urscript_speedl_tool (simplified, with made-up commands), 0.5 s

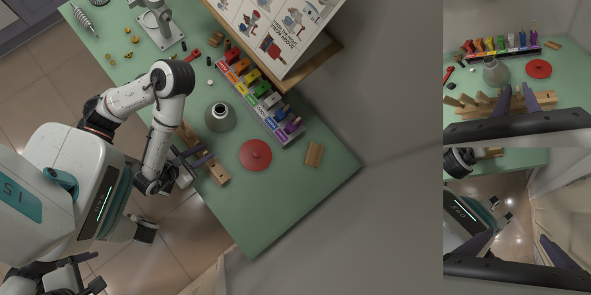R -286 735 -159, 0 100 0, 37 0 -93, 128. L -49 962 214, 60 64 48, 62 0 -78, 30. Camera 1063, 0 97 23, 100 0 0

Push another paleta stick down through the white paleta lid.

right: speedl(in_tool([0.000, 0.000, 0.000, 0.00, 0.00, 0.00]), a=5)
right: rq_move(0)
left: speedl(in_tool([-0.003, 0.000, 0.003, 0.01, -0.01, 0.01]), a=5)
left: rq_move(241)
